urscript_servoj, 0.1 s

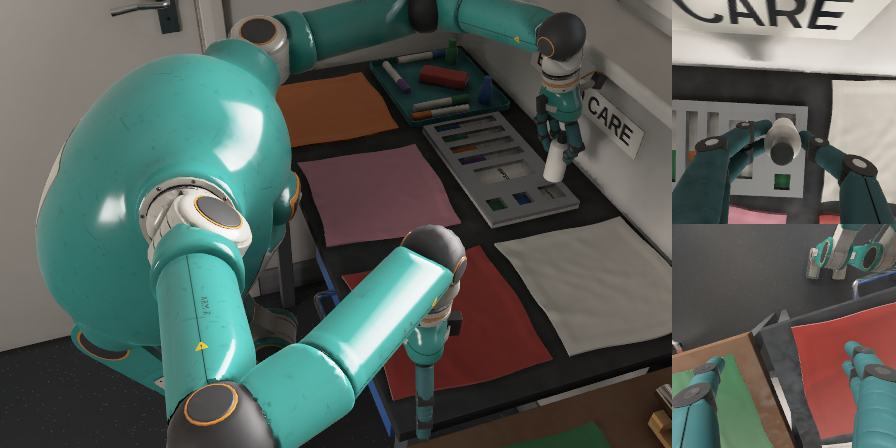R joints 87 102 -50 135 104 -86 -39, 369 -300 870, -1 0 -100, -13 99 0, 126, tips 0 -75 146, 12 74 147, -12 74 147. L joints 114 56 -65 83 -100 97 -17, 634 174 915, 23 9 -97, 37 -93 0, 27, tips 0 23 146, 12 -21 147, -12 -23 147. Torso joints 355. Base. Camera 306 -811 1622, -6 73 -68, 100 7 -1
servoj([1.5251, 1.7837, -0.8640, 2.3530, 1.8114, -1.5050, -0.6890]) # right
rq_move(0) # right
set_thumb([0.000, -0.075, 0.146]) # right
set_index([0.012, 0.074, 0.147]) # right
set_middle([-0.012, 0.074, 0.147]) # right
servoj([1.9923, 0.9743, -1.1294, 1.4540, -1.7500, 1.6881, -0.2901]) # left
rq_move(200) # left
set_thumb([0.000, 0.023, 0.146]) # left
set_index([0.012, -0.021, 0.147]) # left
set_middle([-0.012, -0.023, 0.147]) # left
set_torso([0.355])
set_base([0.000, 0.000, 0.0000])

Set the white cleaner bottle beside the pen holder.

servoj([1.5246, 1.7862, -0.8636, 2.3542, 1.8126, -1.5029, -0.6899]) # right
servoj([1.9689, 0.9618, -1.1393, 1.4514, -1.7707, 1.6595, -0.2837]) # left
rq_move(229) # left
set_thumb([0.000, 0.008, 0.141]) # left
set_index([0.012, -0.012, 0.144]) # left
set_middle([-0.012, -0.011, 0.143]) # left
set_base([0.000, 0.000, -0.0002])
